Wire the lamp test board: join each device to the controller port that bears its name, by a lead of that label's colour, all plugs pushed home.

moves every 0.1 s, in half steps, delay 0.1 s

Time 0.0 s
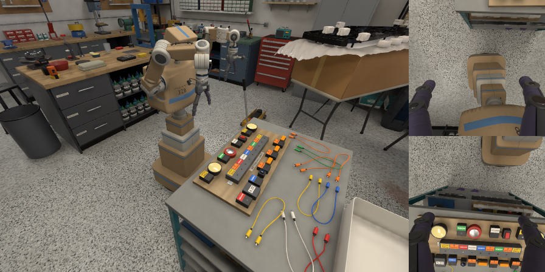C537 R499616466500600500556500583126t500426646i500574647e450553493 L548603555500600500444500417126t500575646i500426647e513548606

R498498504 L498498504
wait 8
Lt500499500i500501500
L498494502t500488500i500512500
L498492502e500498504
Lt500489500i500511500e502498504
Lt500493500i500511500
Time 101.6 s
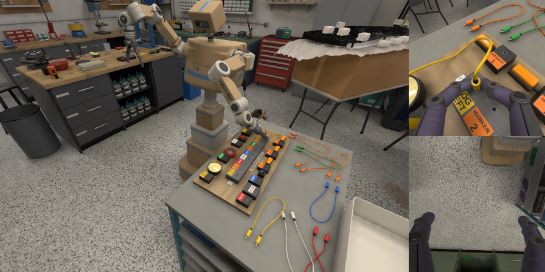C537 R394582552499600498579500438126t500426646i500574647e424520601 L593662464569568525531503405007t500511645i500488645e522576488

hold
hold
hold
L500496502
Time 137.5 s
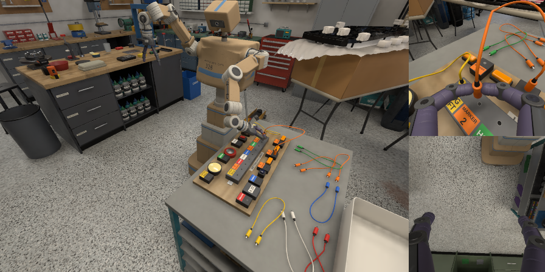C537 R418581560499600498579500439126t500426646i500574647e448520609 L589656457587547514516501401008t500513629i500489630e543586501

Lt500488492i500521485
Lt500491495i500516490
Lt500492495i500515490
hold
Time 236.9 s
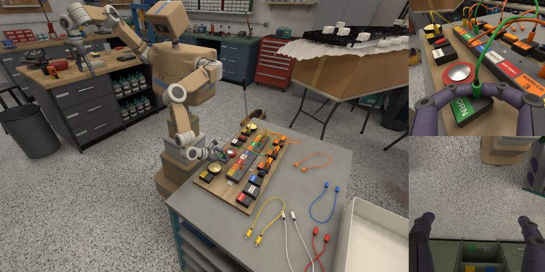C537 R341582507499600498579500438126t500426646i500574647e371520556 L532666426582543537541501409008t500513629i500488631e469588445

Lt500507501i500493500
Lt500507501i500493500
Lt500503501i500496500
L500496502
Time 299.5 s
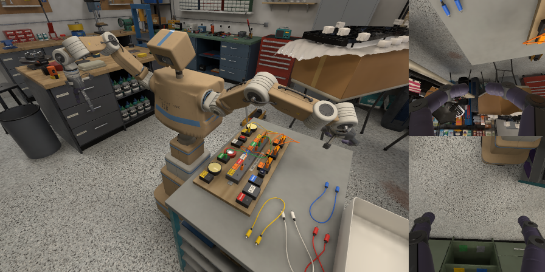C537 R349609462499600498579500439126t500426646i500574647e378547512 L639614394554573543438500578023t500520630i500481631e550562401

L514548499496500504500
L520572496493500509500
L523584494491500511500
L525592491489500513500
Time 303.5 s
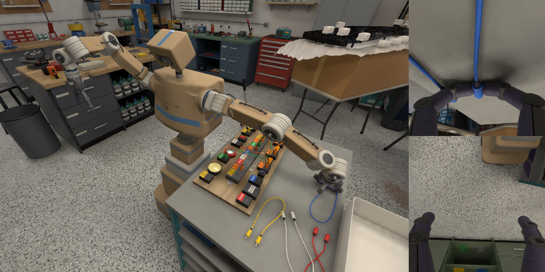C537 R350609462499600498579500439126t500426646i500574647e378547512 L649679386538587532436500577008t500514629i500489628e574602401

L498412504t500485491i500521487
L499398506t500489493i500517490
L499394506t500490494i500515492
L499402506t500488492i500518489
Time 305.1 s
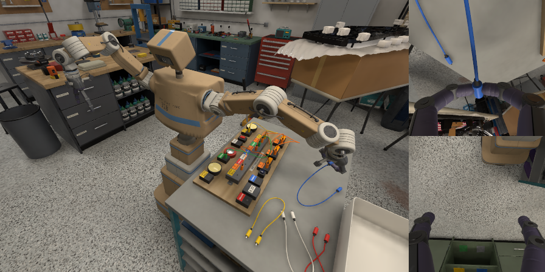C537 R349609462499600498579500439126t500426646i500574647e378547512 L636641386541583538466475591008t500514629i500489630e559572398

L442470504536542518500t500490494i500514492
L442474504536542520500t500491494i500513493
L444478504534540521500
L444482504534540523500
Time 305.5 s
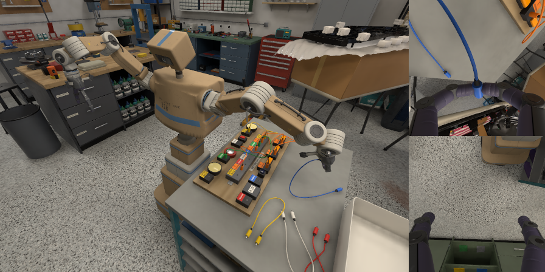C537 R349609462498600498579500439126t500426646i500574647e378547512 L625635386544578546499450586008t500514629i500489630e546568395

R500498504 L444486504534538523500
L444490504537538524500
L446492504537536524500
L444494504537536526500
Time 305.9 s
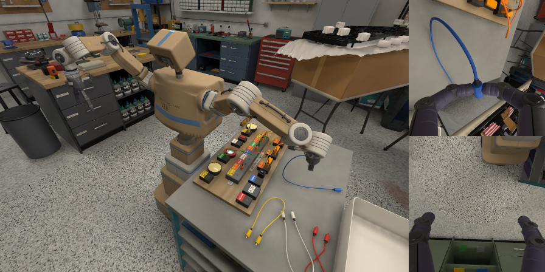C537 R349609462498600498579500439126t500426646i500574647e378547512 L613632387546572552531432567008t500514629i500489630e533567392

L444496504537536526500
L444498504537534528500
L444498506537534528500
L444498504537532528500
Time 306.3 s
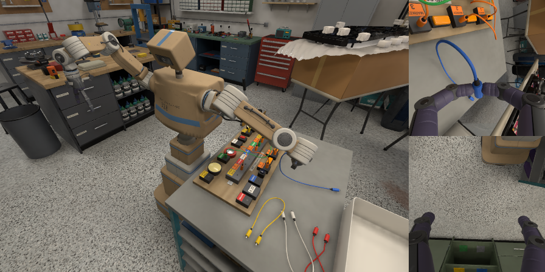C537 R349609462498600498579500439126t500426646i500574647e378547512 L600632387547565559561427532008t500514629i500489630e519570389

L444498504537532530500
L442500504537532530500
L442502504537530530500
L442506504539528532500
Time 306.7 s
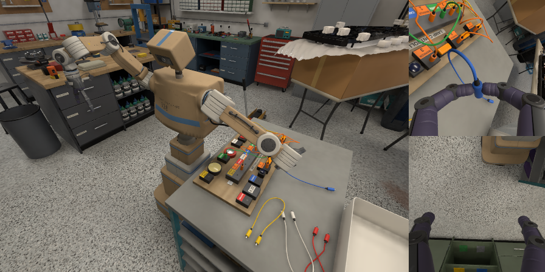C537 R349609462498600498579500439126t500426646i500574647e378547512 L590632387549560564577436501008t500514629i500489630e511573389

L442512504540528534500
L444520504538526534500
L444530504538526534500
L450542503538524534500
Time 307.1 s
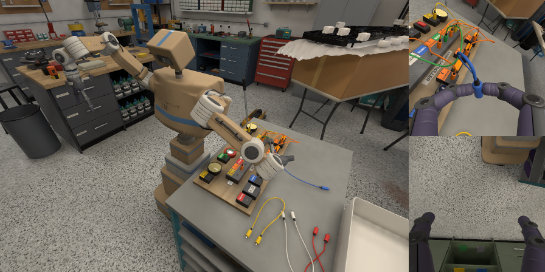C537 R349609462498600498579500439126t500426646i500574647e378547512 L578635388550552570586460468008t500514629i500489630e503578389

L456554502538524534500
L468566503536522535500t500490493i500514492
L476576504534520533500
L486570503520512522500
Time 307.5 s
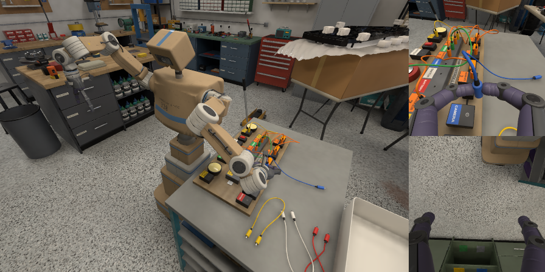C537 R349609462499600498579500439126t500426646i500574647e378547512 L569646388550544574584493447008t500514629i500489630e500586387

L492556503t500488492i500517490
L496528502500500502500t500486490i500520487
L498508504t500489493i500515491
L500498504t500491494i500513493
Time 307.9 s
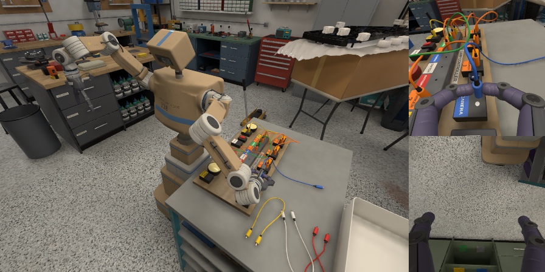C537 R349609462499600498579500439126t500426646i500574647e378547512 L567658388550542576581507442008t500514629i500489630e502593385

hold
L500496502498500500500
L498500502
L496504504
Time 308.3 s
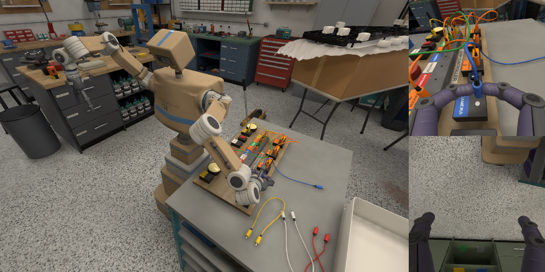C537 R349609462499600498579500439126t500426646i500574647e378547512 L567659388550542576581507442008t500514629i500489630e503593385

L495508507
L494508505
L494508505
L496508504
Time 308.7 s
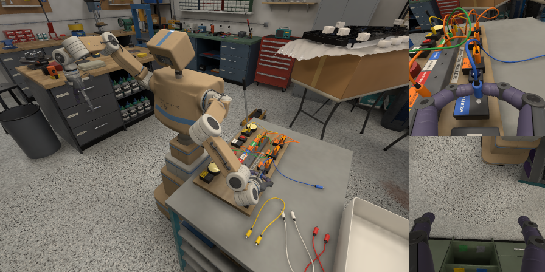C537 R349609462499600498579500439126t500426646i500574647e378547512 L566660388550542575581507442008t500514629i500489630e502594385

L498508504
L498506504
L498504504
L500502502
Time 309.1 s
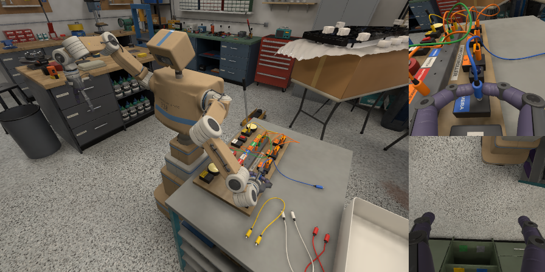C537 R349609462499600498579500439126t500426646i500574647e378547512 L566663388550542575581507442008t500514629i500489630e503595384

L500502502
L500502504
L500504504
L500504504t500489492i500516491
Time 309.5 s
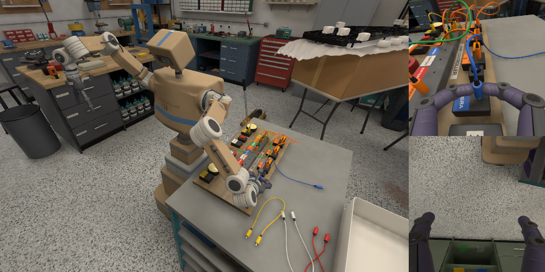C537 R349609462499600498579500439126t500426646i500574647e378547512 L566664388550542575581506442008t500514629i500489630e503596384

L500504504t500487491i500518489
L500506504t500485489i500521486
L500506504t500483488i500524484
L500496502t500481486i500527480
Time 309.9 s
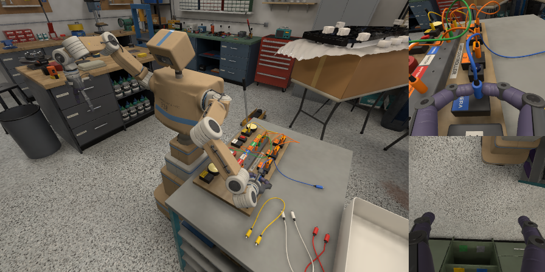C537 R349609462499600498579500439126t500426646i500574647e378547512 L566664388550542575581506442008t500514629i500489629e503596384

hold
Lt500481485
hold
hold
hold
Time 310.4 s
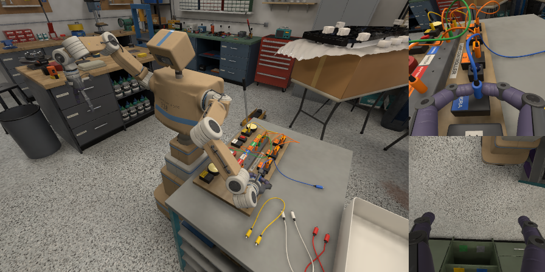C537 R349609462499600498579500439126t500426646i500574647e378547512 L566664388550542575581507442008t500513629i500489630e503596384

L498498504t500483488i500525483
L498500504t500486490i500520487
L498504504t500490493i500515492
L498506504t500489492i500516490
L498510504t500487491i500519488
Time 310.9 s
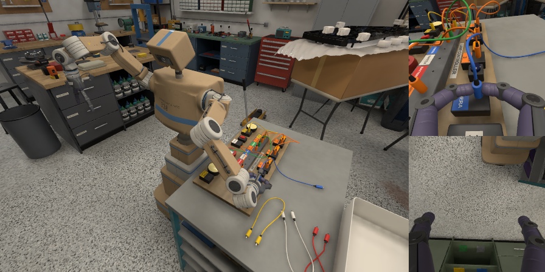C537 R349609462499600498579500439126t500426646i500574647e378547512 L566665388550542575581506442008t500513629i500489630e503596384

L500512502t500484489i500522486
L500512502t500482488i500524484
L500512504t500481486i500527481
L500514504i500527480
